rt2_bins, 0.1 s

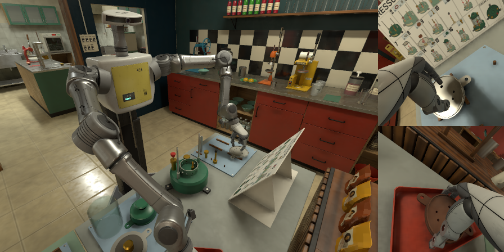R 841 -306 26, -8 3 -100, 100 -1 -8, 104, tips 10 -2 135, 32 116 130, 3 121 128, -25 116 126. L 603 354 62, -6 -1 -100, -100 1 6, 26, tips 14 -22 134, 16 -80 135, 6 -47 80, -11 -44 71. Base. Camera 980 -506 700, -59 65 -48, 74 67 0

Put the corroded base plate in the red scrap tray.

0 128 128 125 128 128 128 34 128 128 128 128 128 128 128 128 128 128 128 128 128 128 128 128 128 128 191 128 128 128 128 128 128 128 128 128 128 128 128 128 128 128
